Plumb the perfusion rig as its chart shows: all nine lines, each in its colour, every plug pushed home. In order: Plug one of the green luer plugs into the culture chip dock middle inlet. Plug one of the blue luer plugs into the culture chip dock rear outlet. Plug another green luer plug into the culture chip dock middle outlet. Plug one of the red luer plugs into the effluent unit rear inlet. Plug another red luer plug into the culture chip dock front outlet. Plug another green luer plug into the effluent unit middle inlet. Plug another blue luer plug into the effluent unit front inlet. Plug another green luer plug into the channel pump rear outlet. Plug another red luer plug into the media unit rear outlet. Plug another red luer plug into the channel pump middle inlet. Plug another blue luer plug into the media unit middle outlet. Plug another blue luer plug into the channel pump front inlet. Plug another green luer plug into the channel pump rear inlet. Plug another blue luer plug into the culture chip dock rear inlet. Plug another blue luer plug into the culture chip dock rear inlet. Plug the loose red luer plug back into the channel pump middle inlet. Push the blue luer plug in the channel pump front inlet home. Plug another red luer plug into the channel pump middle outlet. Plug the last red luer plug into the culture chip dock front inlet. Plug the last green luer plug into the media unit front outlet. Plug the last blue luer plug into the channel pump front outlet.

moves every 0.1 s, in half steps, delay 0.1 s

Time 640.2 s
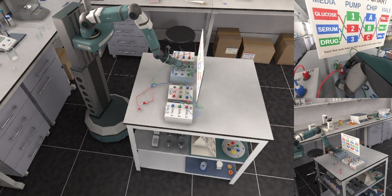C549 R559770565559570540564490424002t520534607i519556608m506545562e472658571

R496524501
R496524501
R497524503
R497524503
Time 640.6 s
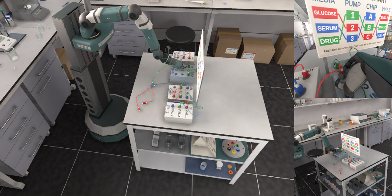C549 R559770565559571540564490424002t522534606i519556608m506545562e472659571

hold
R497518503
R497512503
R499510504
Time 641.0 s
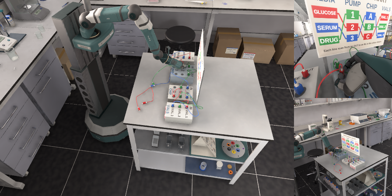C549 R559771565558571540564491424002t522534606i519556608m506545562e472659571

hold
hold
R499508504497498506500
R500504503494494511500
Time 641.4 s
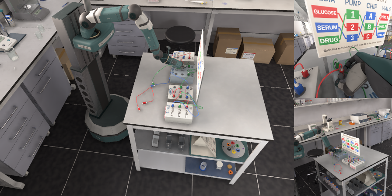C549 R559771565558571540564491424002t522534606i519556608m506545562e472659571

R500504503494494514500
R499504504494494514500
R497510503496496510500
R497514503
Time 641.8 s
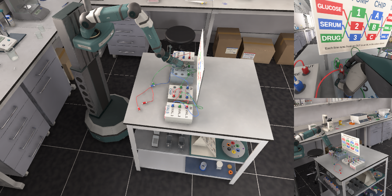C549 R559771565549578539568494427002t522534606i519556608m506545562e471656571

R494518503
R494520503
R494520503
R494520503
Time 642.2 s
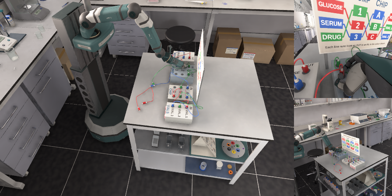C549 R559772565548579539568494427002t522534606i519556608m506545562e472657571

hold
hold
R496514504
R496508504
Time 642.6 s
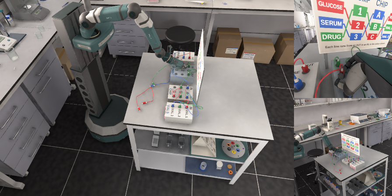C549 R559772565548579539568494427001t522534606i519556608m506545562e472657571

R497506503
hold
hold
R497506506
R498506507t499518490
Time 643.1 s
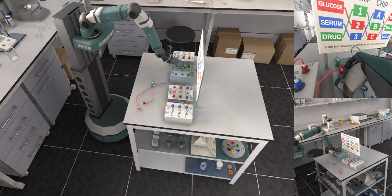C549 R559772565548579539568494427001t522534606i519556608m506545562e471656571

Rt498513494i502489492m500499503
Rt497503499i500500497m500498507
R500506506500500500500t496496500i498507499m500500508
Rt496495501i495509500m500501507
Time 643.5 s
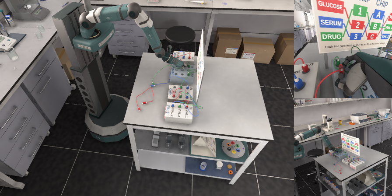C549 R559772565548579539568495427001t521534606i521557608m506543567e471656571

Rt496495501i498508500m500500506
Rt496497500i498503500
Rt496498500i499500500
Rt496499500
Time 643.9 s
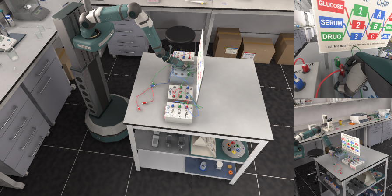C549 R559772565547579539568495427011t519528607i518565608m506543574e471656571

Rt496500500
hold
hold
Rt496501500
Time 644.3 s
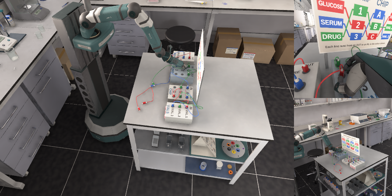C549 R559772565547579539568495427012t518527607i517565608m506543575e471656571

Rt496502499
hold
Rt495502499
hold
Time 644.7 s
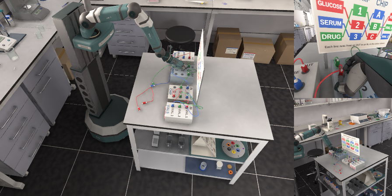C549 R559771565547579539568495427011t518528606i517565608m506543575e471656570

hold
Rt495502500
hold
Rt494500500i500502500
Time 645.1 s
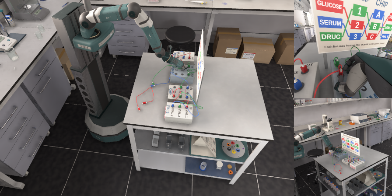C549 R559771565547579538568495427010t518529607i517565608m506543575e471656570

R500504511t494500499
R500498508t493496500i499505500
R497488506t494496500
R494478503500500497500i500502500
